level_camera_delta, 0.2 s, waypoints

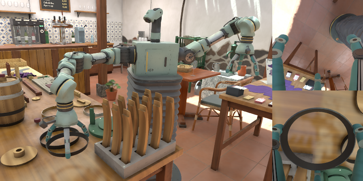R -261 458 725, 0 100 0, -30 0 95, 142, tips 0 -88 143, 77 45 142, -78 44 142. L 586 212 1111, 0 100 0, -98 0 -19, 142, tips 0 82 147, 71 -41 147, -71 -41 147. Base. Camera 545, 1 30 95, 100 -3 0

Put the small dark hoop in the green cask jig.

R500422500500502500500t500518506i476486509m523487509 L500500500500500500500 B500500500
